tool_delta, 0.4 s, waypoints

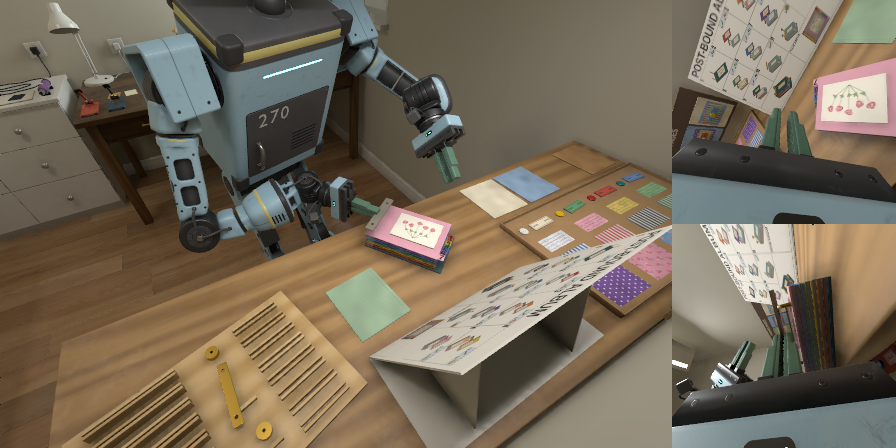R 80 536 607, 85 0 -53, 0 100 0, 3. L 245 417 588, 24 54 -81, -51 78 37, 10. Base. Camera 600, -2 69 73, 100 3 0

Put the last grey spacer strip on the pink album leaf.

R500502500500500500497
